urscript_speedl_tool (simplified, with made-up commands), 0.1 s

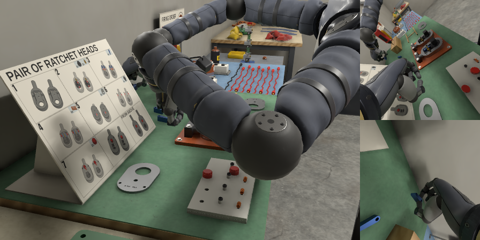R -158 347 1203, 3 87 50, -100 0 7, 2, tips 18 34 106, 19 57 108, 7 44 65, -10 41 58, -22 41 52. L -10 318 777, 1 100 0, -29 0 -96, 0, tips 18 -38 106, 19 -56 108, 6 -43 74, -10 -40 66, -22 -39 60. Base. Camera 422, 0 37 93, 100 0 0

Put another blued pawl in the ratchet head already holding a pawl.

right: speedl(in_tool([0.109, -0.117, -0.115, -0.31, -0.01, -0.60]), a=5)
right: rq_move(255)
right: set_thumb([0.000, 0.000, 0.000])
right: set_index([0.003, -0.015, -0.007])
right: set_middle([0.000, 0.000, 0.000])
right: set_ring([0.000, 0.000, 0.000])
right: set_little([0.000, 0.000, 0.000])
left: speedl(in_tool([0.000, 0.000, 0.000, 0.00, 0.00, 0.00]), a=5)
left: rq_move(255)
left: set_thumb([0.000, 0.000, 0.000])
left: set_index([0.000, 0.000, 0.000])
left: set_middle([0.000, 0.000, 0.000])
left: set_ring([0.000, 0.000, 0.000])
left: set_little([0.000, 0.000, 0.000])
set_base([0.000, 0.000, 0.00])
